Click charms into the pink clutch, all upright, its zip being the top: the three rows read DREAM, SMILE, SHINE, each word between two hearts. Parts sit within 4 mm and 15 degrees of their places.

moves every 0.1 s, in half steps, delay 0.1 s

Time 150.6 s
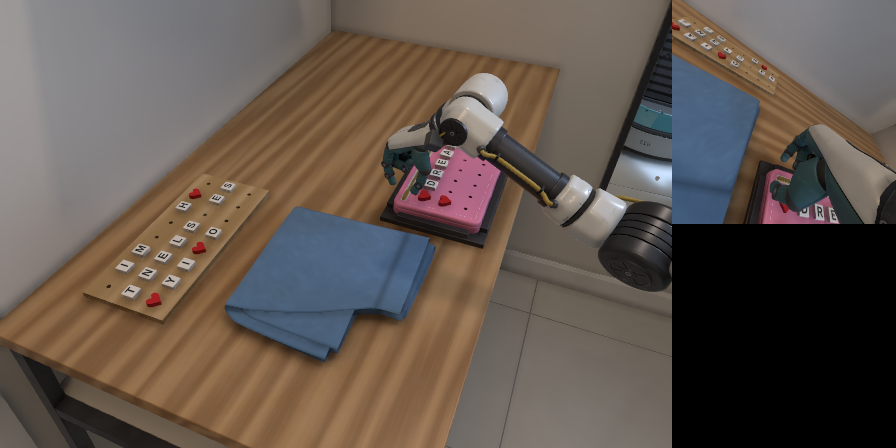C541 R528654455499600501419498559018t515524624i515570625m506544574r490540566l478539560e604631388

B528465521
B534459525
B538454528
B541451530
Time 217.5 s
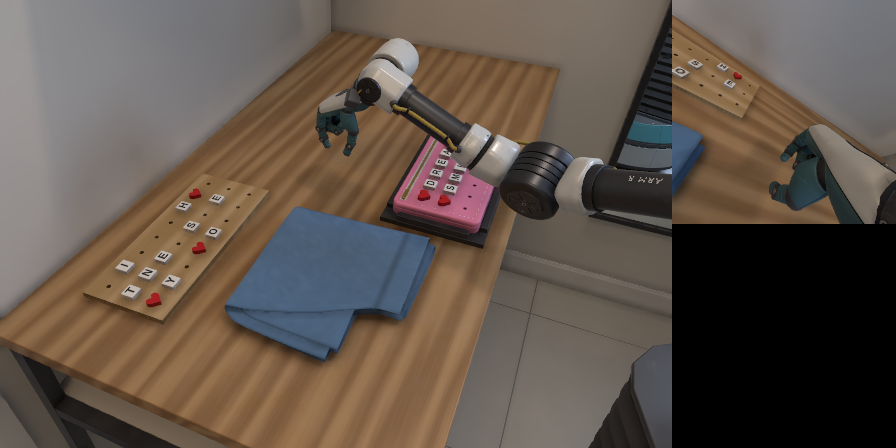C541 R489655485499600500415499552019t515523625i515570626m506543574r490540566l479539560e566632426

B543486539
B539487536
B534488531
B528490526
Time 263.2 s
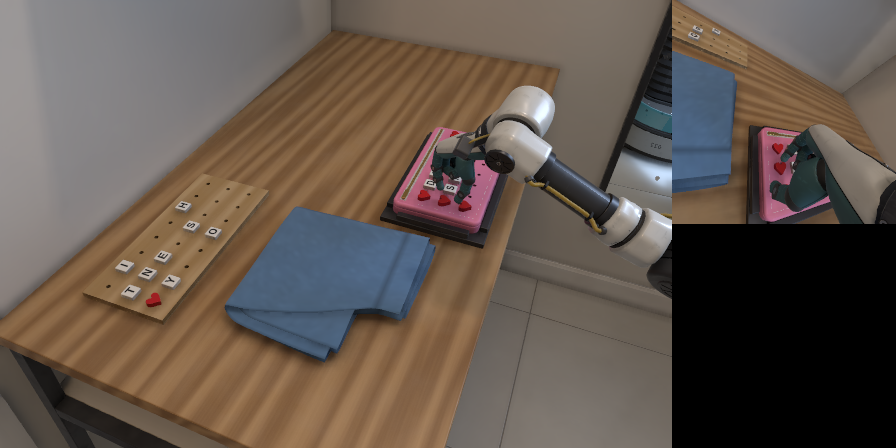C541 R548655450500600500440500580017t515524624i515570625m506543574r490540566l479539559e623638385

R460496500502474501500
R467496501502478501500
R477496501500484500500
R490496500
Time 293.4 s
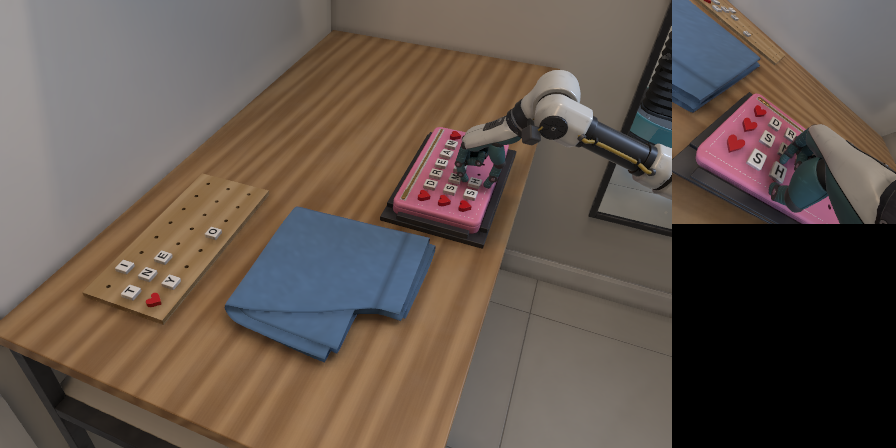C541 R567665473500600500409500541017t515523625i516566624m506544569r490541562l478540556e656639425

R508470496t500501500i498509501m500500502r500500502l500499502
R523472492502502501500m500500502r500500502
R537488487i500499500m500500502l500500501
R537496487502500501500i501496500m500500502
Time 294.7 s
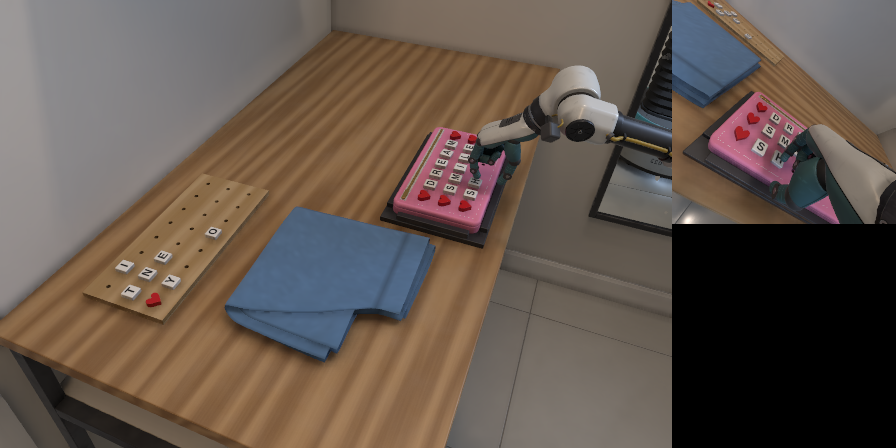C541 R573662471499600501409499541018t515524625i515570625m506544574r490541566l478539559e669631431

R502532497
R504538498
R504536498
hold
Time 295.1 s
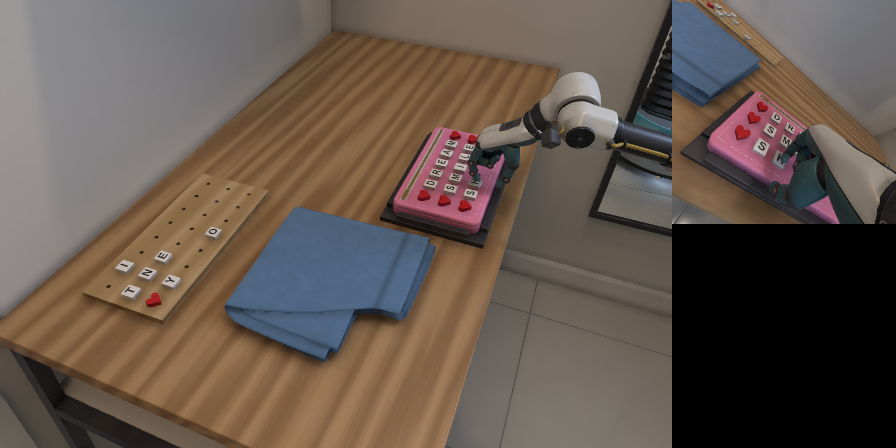C541 R573664471496600502409496541017t515524625i515568624m506544574r490541566l478539559e669632430

Ri500503502
hold
hold
R506500495i499505503
R505470496
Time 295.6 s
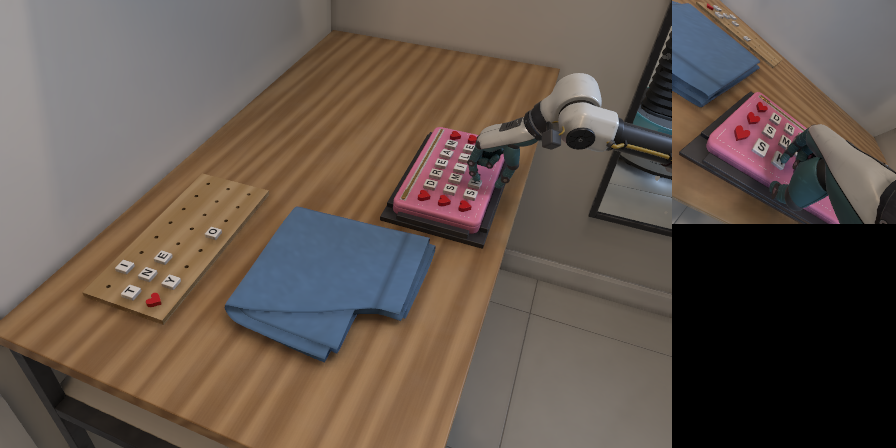C541 R573664471496600503409495541017t515524625i515567624m506544574r490541566l478539559e670632431

R490456500498506493500i499504502
R474450501500514497500i500500499
R456462500500522500500i500498499
R442472505500530500500i500498499
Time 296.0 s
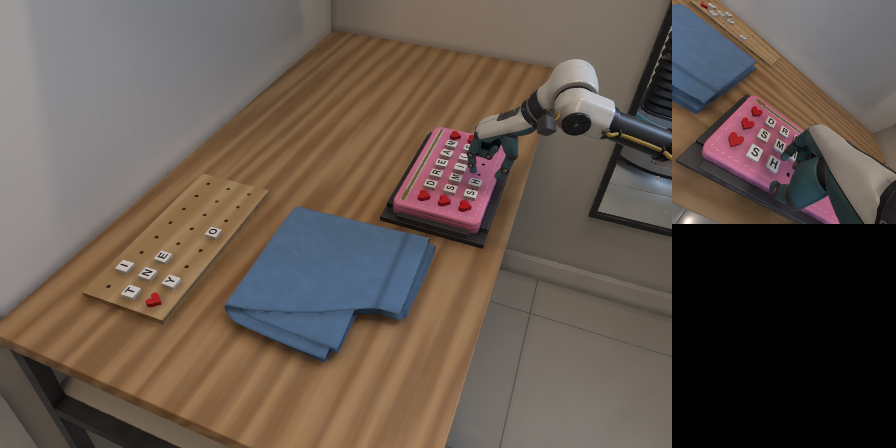C541 R571658472499600501411499545019t515524625i515572627m506544574r490541566l478539559e664633429

R428486507500536500500
R422494508501538498500i500499499
R424496509501538498500
R432496508503534500500
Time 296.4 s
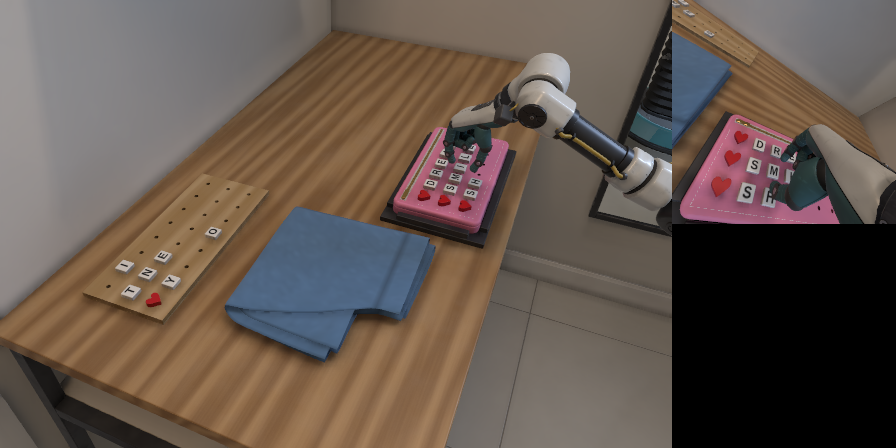C541 R558655474499600500423499564018t515524625i515570626m506544574r490541566l478539559e638640418

R448496507503528500500
R462498504503520500500
R480496503503512500500
hold
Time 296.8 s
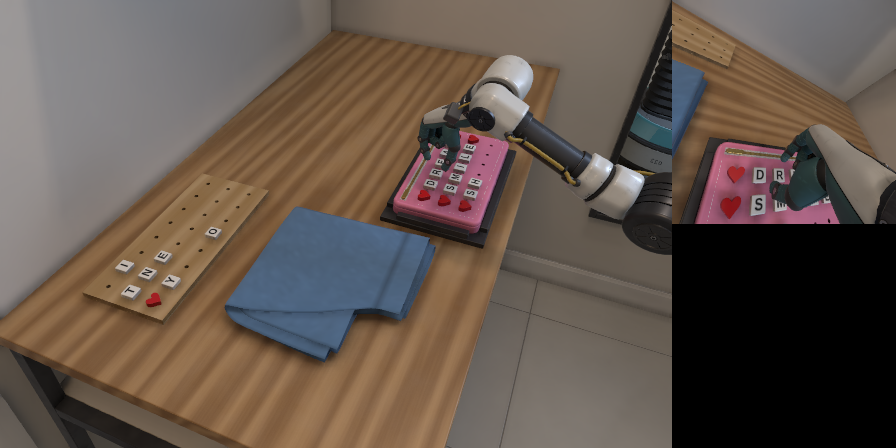C541 R545655475500600500437500578018t515524625i515570625m506544574r490541566l478539559e619632408

hold
hold
hold
B501500500
B504498503
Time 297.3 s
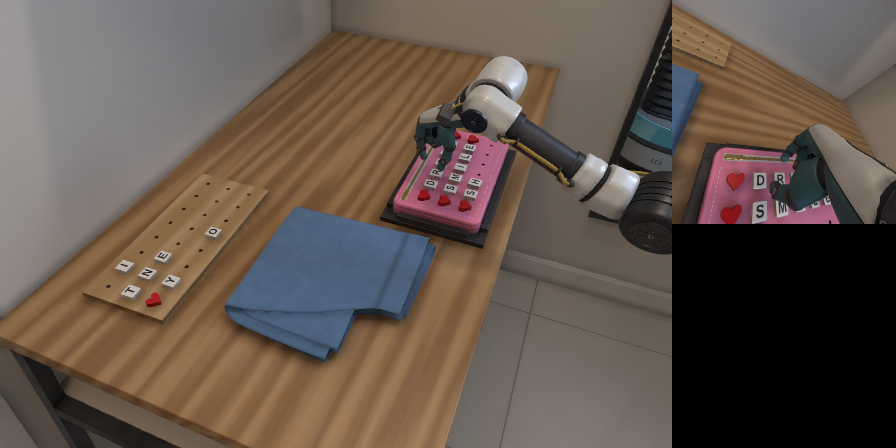C541 R545655476500600501438499579018t515524625i515570625m506544574r490541566l478539559e619633407

B509495509
B515491517
B522488523
B529484529
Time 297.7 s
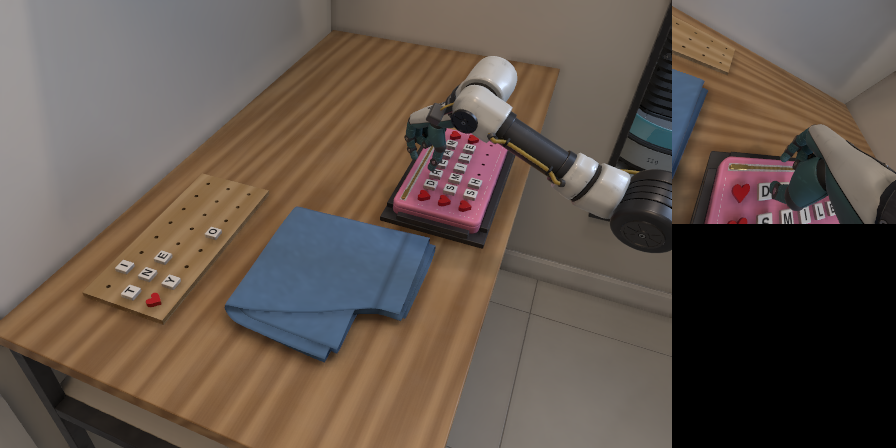C541 R538655474500600501436499577018t515524625i515570625m506544574r490541566l478539559e614632408

B534482535
B538480540
B542478544
B545477546
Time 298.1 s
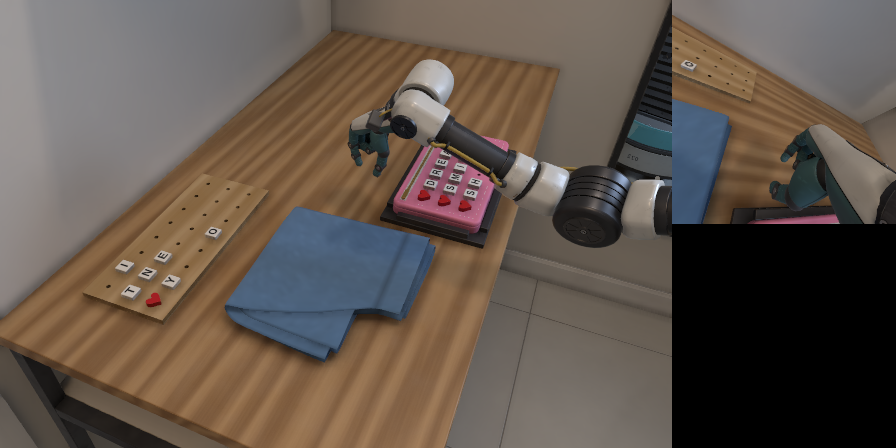C541 R504655468500600501428499569018t515524625i515570625m506544574r490541566l478539559e583632411

B547476548
B547475549
B547475549
B547476549
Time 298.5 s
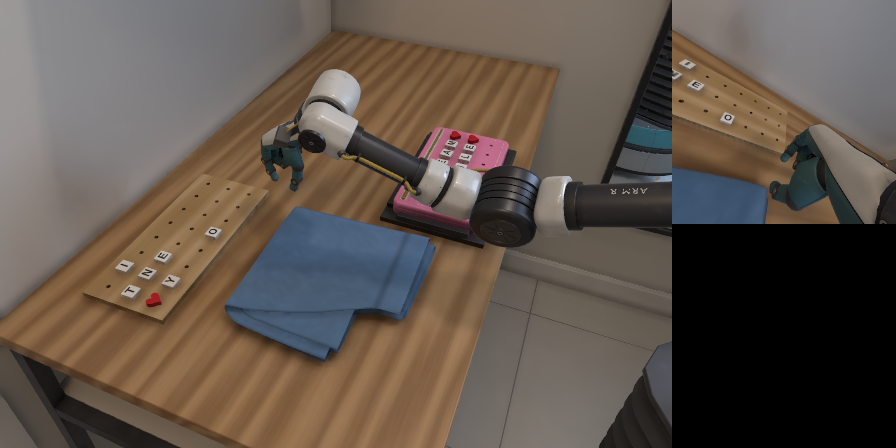C541 R469655456500600501419499559018t515524625i515570625m506544574r490541566l478539559e559632410

B545477547
B542478544
B539479540
B534482535
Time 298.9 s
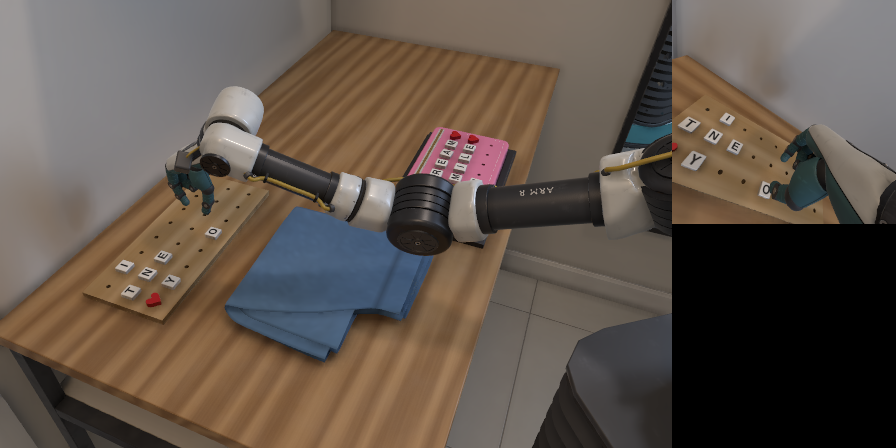C541 R432655438499600501412499547018t515524625i515570625m506544574r490541566l478539559e528633405

B529485530
B523488524
B517491517
B510494511
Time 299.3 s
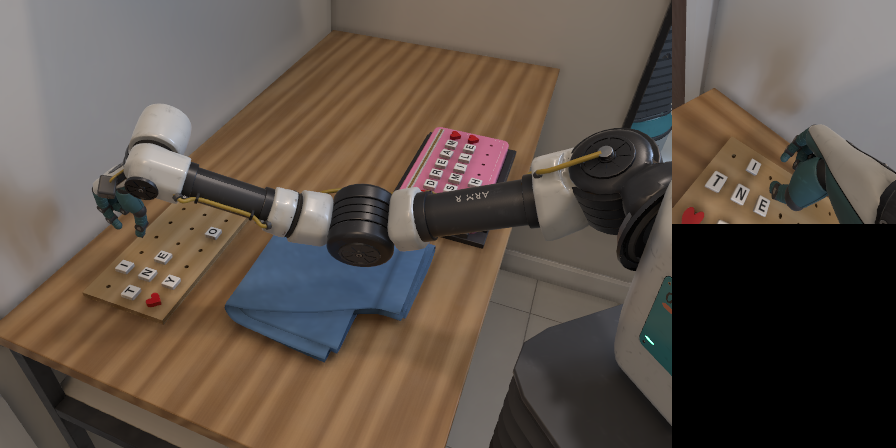C541 R409655423500600501408499539018t515524625i515570625m506544574r490541566l478539559e508633399

hold
hold
R506498499 B500500500
R504526501
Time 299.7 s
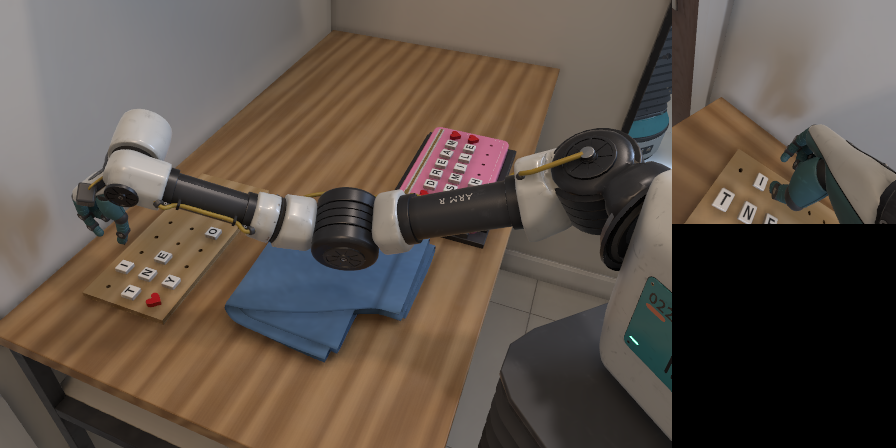C541 R405655420499600501407499537018t515524625i515570625m506544574r490541566l478539559e504633398

R503556502
R505574504
R508568503499498502500
R507552500
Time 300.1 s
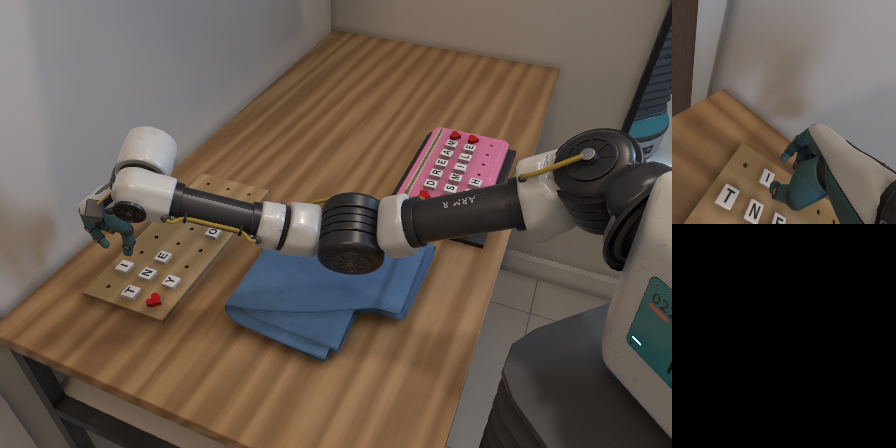C541 R406666421500600501407499537018t515524625i515570625m506544574r490541566l478539559e507638399

R506534499
R503516500
R503508500
R503500500
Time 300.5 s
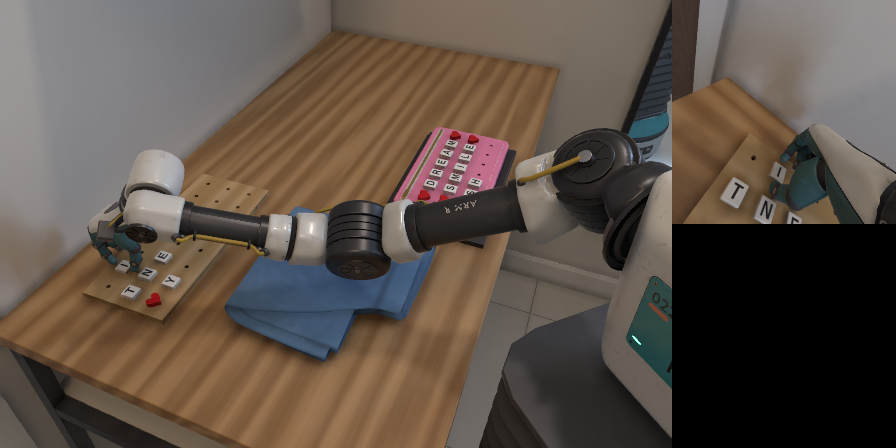C541 R406673421499600500407499536018t515524625i515570625m506544574r490541566l478539559e508640399

hold
hold
Rt500505500i500496500
R504496498
Rt500506500i500496500
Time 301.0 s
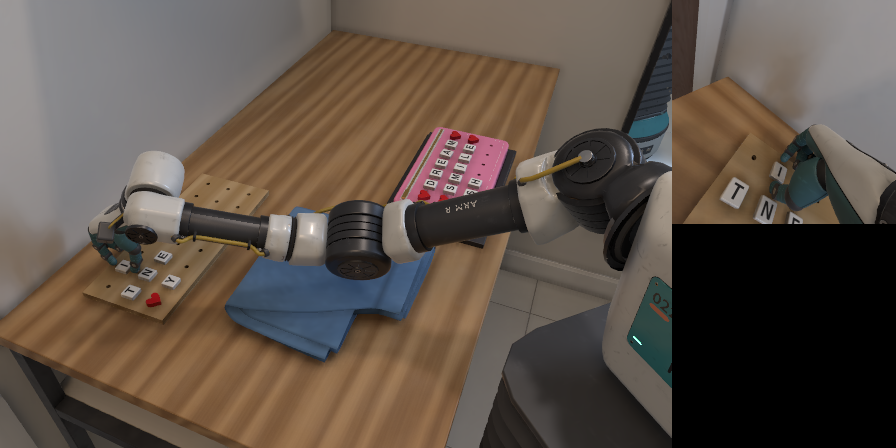C541 R406673421499600500407499536016t515525625i515568625m506544574r490541566l478539559e508640399

R503496500t500506500i500496500
Rt500505500i500496500
Rt500501499i500498500
R503496500t500505498i500496499
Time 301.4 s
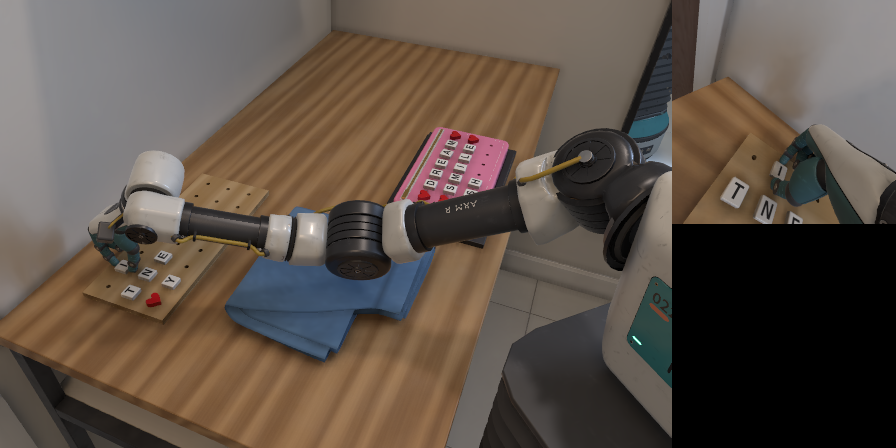C541 R406673421499600500407499536011t515529625i515565626m506544574r490541566l478539559e508640399

R503494500t501509497i501492498m500500497r500500497l501500498
R504486498t501510498
R504476498i501492498m500500497r500500497l501501497
R503464500m500500497r500500497l501501497
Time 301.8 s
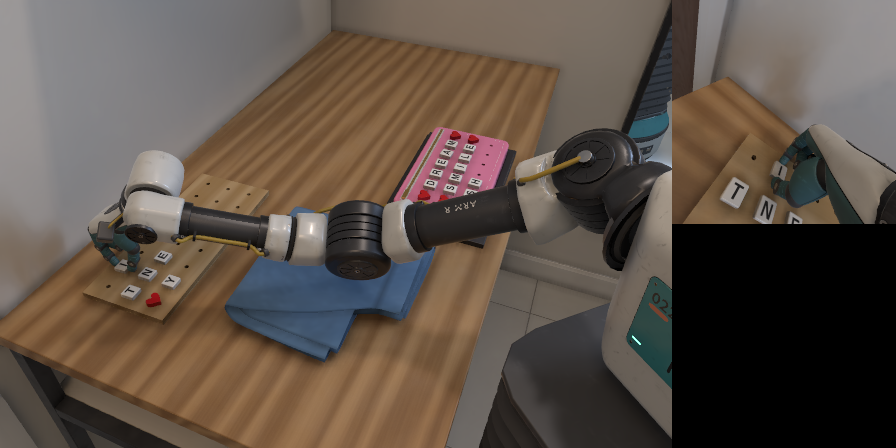C541 R406672421499600500407499536009t515530624i515564625m506544571r490541563l479539558e508639399

R504452501m500500497
R510444503500494500500m500500497r500500497l500500498
R518440506500488500500
R527446515500480500500m500500497r500501497l500500498
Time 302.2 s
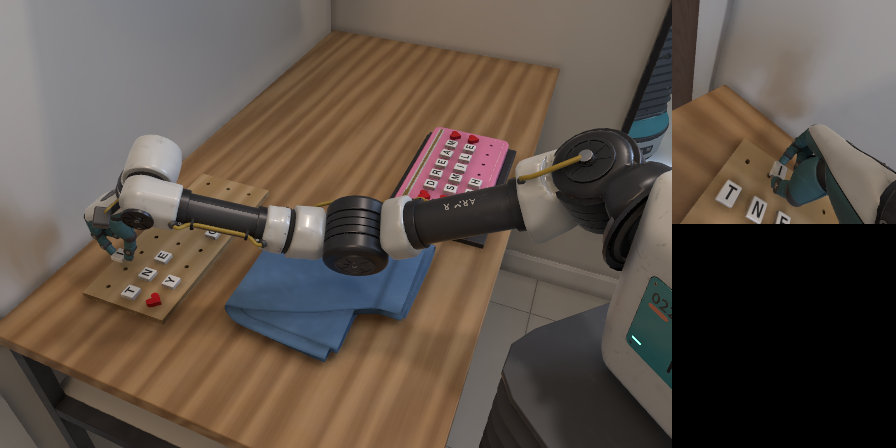C541 R406665421499600500406499535009t515530624i515564625m506544568r490541561l479540555e507638400

R536454519500474500500
R542466524500468500500t500508498m500500497r500501497l500501498
R547474524500464500500
R548484525500462500500m500501498r500501498
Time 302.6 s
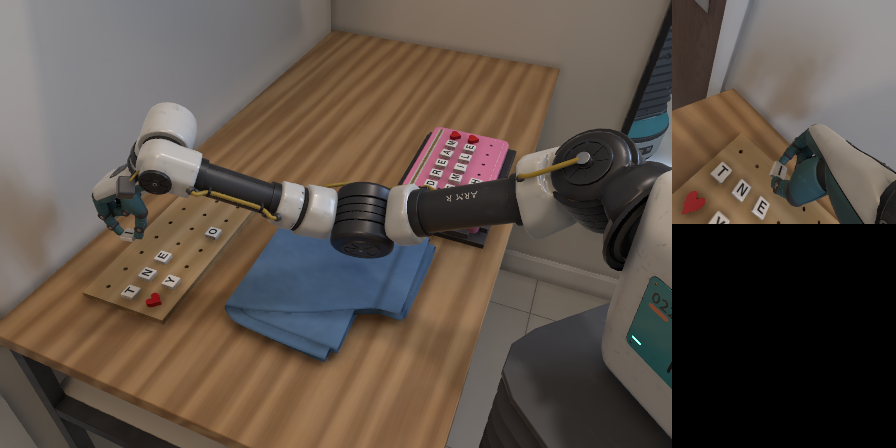C541 R412656424499600501402499520009t515530624i515565625m507544565r490542558l479540553e511638410

R549490524498462499500m500501498l500501499
R545496523498464499500
R540496520498468499500
R531496515499474502500
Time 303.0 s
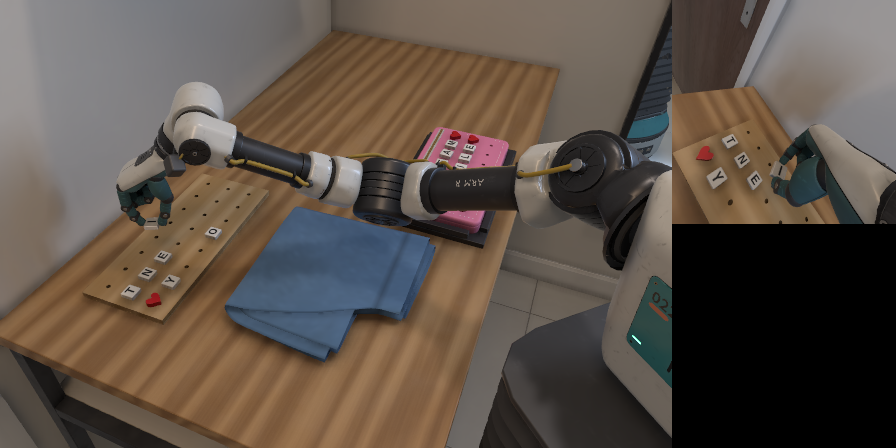C541 R422655430499600500400499491010t515530624i515565625m507545563r490542556l478542551e522635430

R525496511499482502500
R515496506500490500500
hold
hold
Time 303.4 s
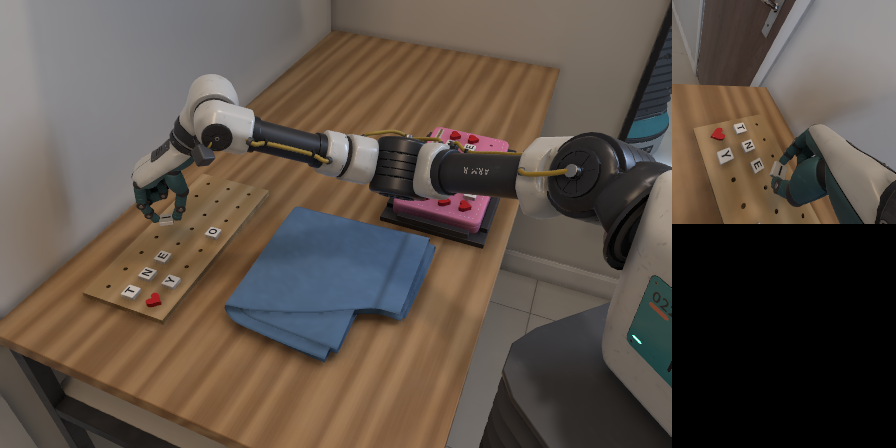C541 R426655432499600500402499481010t515530624i515565625m507545563r490542556l478542551e526632435

hold
B498501497
B492506488
B483512475
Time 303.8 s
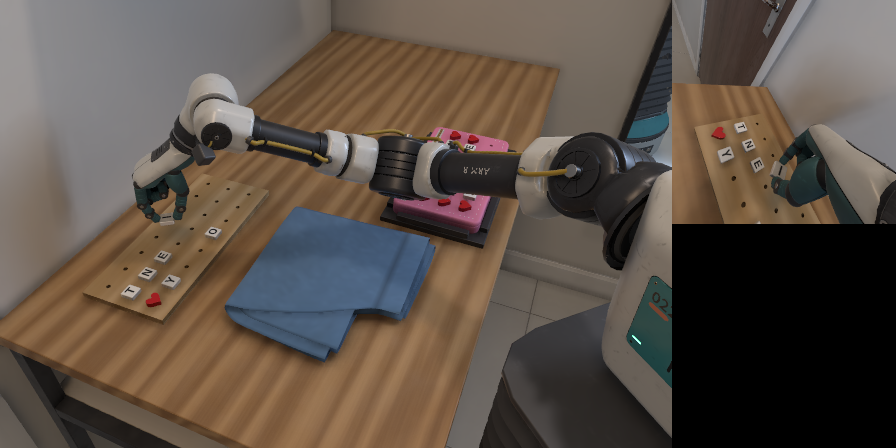C541 R426655432499600500402499481010t515530624i515565625m507545563r490542556l478542551e526632435

B473519461
B466525449
R511492498499500502500 B460530439
B455533432
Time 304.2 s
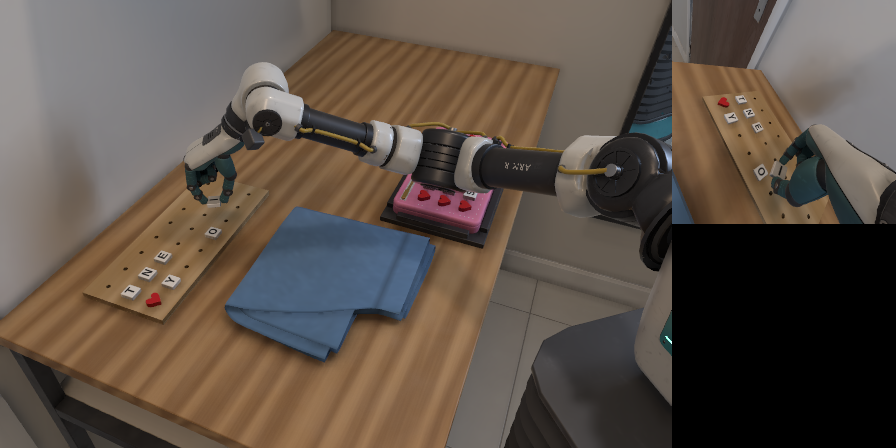C541 R449655447499600500400499491010t515530624i515565625m507545563r490542556l478542551e550632441

B452536427
B451538425
B451538424
R501496496 B452536427
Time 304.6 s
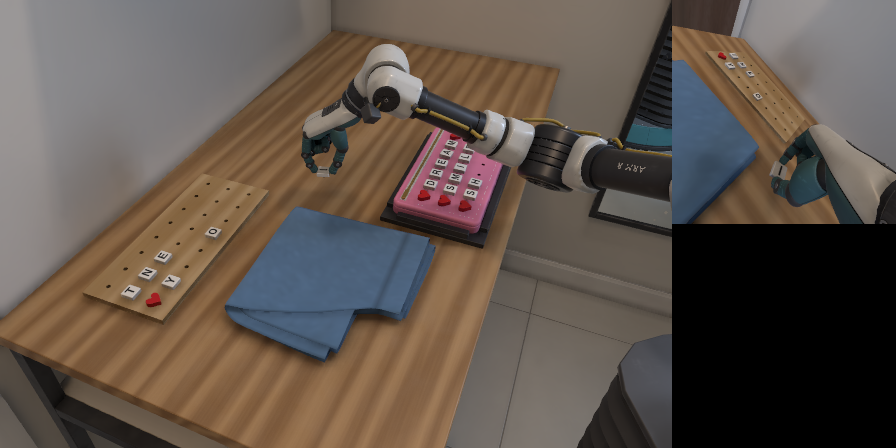C541 R506655472499600500401499515010t515530624i515565625m507545563r490542556l478542551e608632440

B456534432
B461530440
B468524450
B475518461
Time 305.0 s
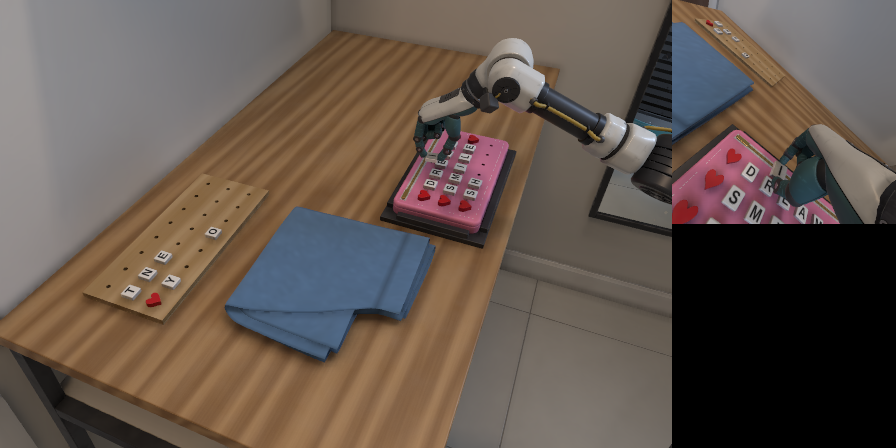C541 R551654480498600500405498532010t515530624i515565625m507545563r490542556l478542551e638632433

B483512475
B492506489
hold
hold
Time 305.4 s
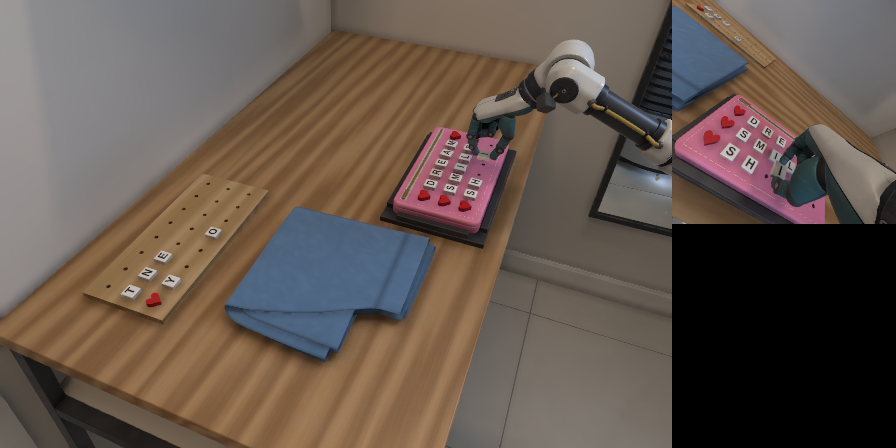C541 R572654481498600500408498540010t515530624i515565625m507545563r490542556l478542551e655632427

hold
hold
hold
hold
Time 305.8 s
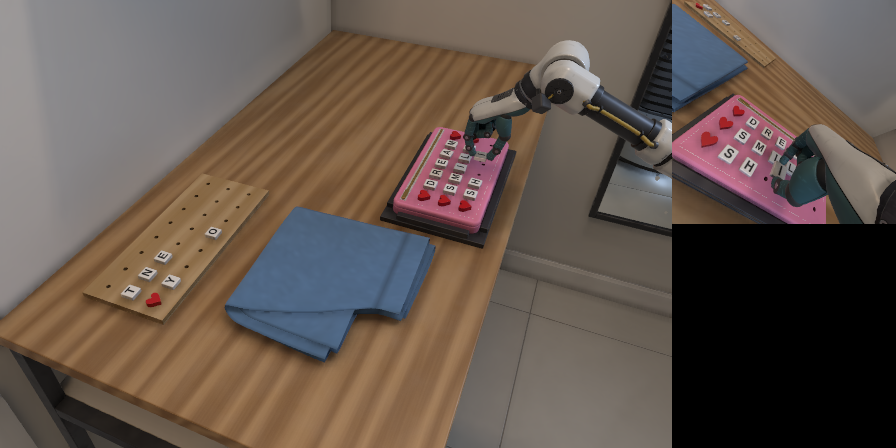C541 R571655482499600500408499540010t515530624i515565625m507545563r490542556l478542551e655632427

hold
hold
R503520500500500503500
R504542501
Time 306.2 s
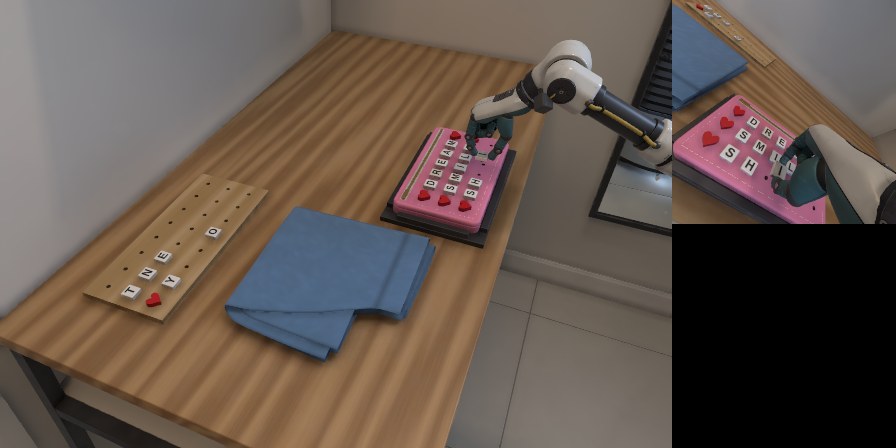C541 R571655482499600500408499540010t515530624i515565625m507545563r490542556l478542551e655632427

R506542499500500503500
R504524498
R502506497
hold
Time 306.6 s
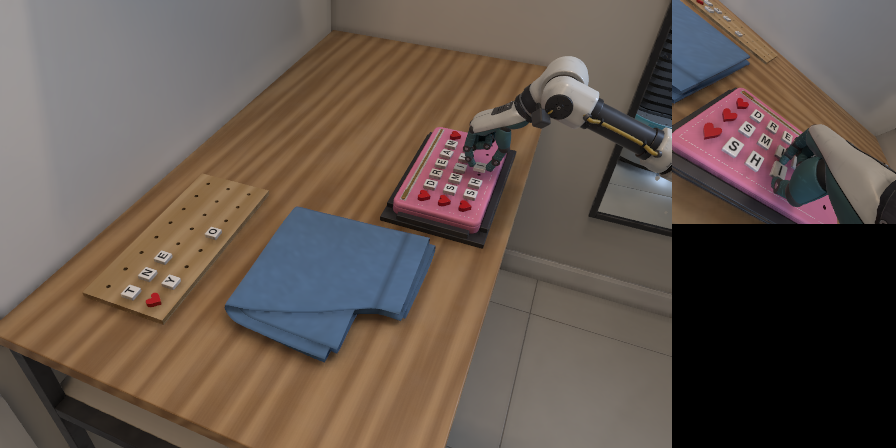C541 R571662482497600500408497540010t515530624i515565625m507545563r490542556l478542551e658634427

hold
R502498497
R504502498
R504504498500498500500
